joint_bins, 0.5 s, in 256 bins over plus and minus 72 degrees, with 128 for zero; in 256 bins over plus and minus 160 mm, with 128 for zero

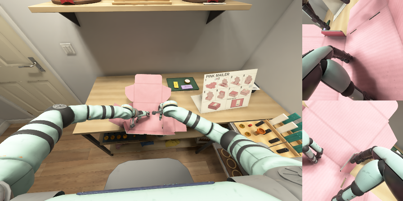R joints 31 29 -48 102 40 -90 95, 453 -90 85, -2 15 -99, 99 -11 -4, 81, tips 13 -10 103, 18 78 107, 3 90 106. L joints 61 31 -95 78 57 -23 24, 455 33 12, 9 1 -100, -45 89 -3, 81, tips 13 12 102, 18 -89 104, 4 -90 105. Torso joints 399. Base. Head -4 49. Camera 71 -2 677, 64 -4 -77, -6 -100 0

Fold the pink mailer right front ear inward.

115 145 136 155 132 131 124 255 128 128 128 128 136 126 128 128 128 128 128 128 128 128 128 128 255 128 128 128 128 128 128 128 128 129 128 128 128 128 128 128
